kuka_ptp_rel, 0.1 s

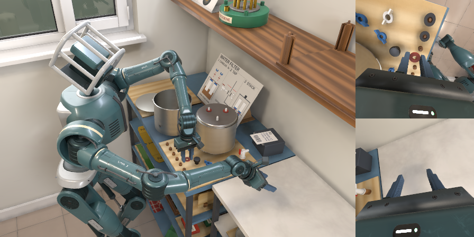R joints 83 28 -86 56 -107 38 15, 755 -182 134, 72 25 -64, 33 -94 0, 60. L joints 114 6 -125 95 -65 59 12, 427 0 76, 1 0 -100, -88 -47 -1, 27. Torso joints 381. Base. Camera 452 -1111 1108, -5 81 -59, 100 6 0

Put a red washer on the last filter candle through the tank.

L: PTP_REL {A1 1.45, A2 2.20, A3 1.05, A4 -0.84, A5 1.31, A6 2.76, A7 -2.75}
L: GRIP(17.0)
